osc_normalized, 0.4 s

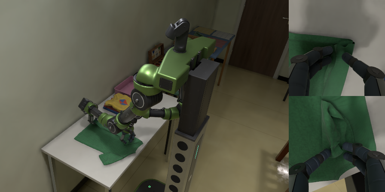R 299 15 35, -1 -6 -100, -38 -92 6, 23, tips 0 -21 145, 12 19 146, -12 20 147. L 621 -24 38, 0 -14 -99, 9 -99 14, 19, tips 0 19 145, 12 -17 146, -12 -17 146. Base. Camera -401 1190 1328, 38 -74 -55, -86 -50 8

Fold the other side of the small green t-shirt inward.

[0.010, 0.050, -0.010, 0.042, 0.000, 0.035, 0.63, 0.000, 0.000, 0.000, 0.000, 0.000, 0.000, 0.000, 0.000, 0.000, 0.002, 0.050, -0.015, 0.099, 0.005, -0.006, 0.71, 0.000, 0.000, 0.000, 0.000, 0.000, 0.000, 0.000, 0.000, 0.000, 0.000, 0.000, 0.000]
